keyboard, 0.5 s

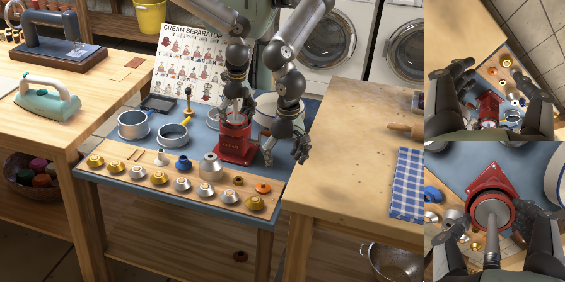R 77 865 1369, 1 100 1, 84 -1 55, 78, tips 0 -51 145, 23 40 147, 0 45 147, -23 39 147. L 195 806 1052, 1 100 0, -93 1 -37, 69, tips 0 44 145, 23 -43 147, 0 -43 147, -23 -43 147. Base. Camera 1010, 0 58 82, 100 1 0

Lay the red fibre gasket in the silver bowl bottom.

R> f2 s1 z4 thumb 0 -9 0 index 0 4 0 middle 0 7 0 ring 0 6 0
